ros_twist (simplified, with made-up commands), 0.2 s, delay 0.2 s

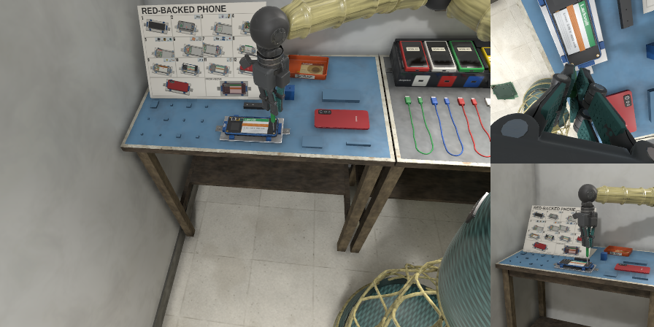R 710 -54 963, 0 -1 -100, -1 -100 1, 6. Base. Camera 271 425 1585, 46 -37 -81, -72 -69 -9

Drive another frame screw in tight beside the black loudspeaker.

twist: {linear: {x: -0.003, y: -0.001, z: -0.003}, angular: {x: 0.00, y: 0.00, z: 0.00}}
gripper: {position: 0.000}
cmd_vel: {linear: {x: 0.000, y: 0.000}, angular: {z: 0.00}}
